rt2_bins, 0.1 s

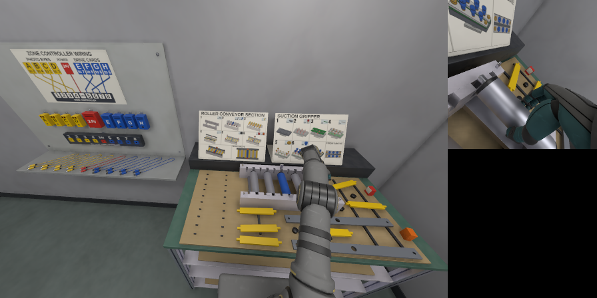R 582 -294 114, 0 0 -100, -1 -100 0, 36, tips 12 15 104, 17 63 105, 3 64 105. Base. Camera 27 163 714, 80 5 -60, 6 -100 0

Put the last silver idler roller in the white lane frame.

0 128 128 127 128 130 127 187 128 128 128 128 128 128 128 128 128 128 128 128
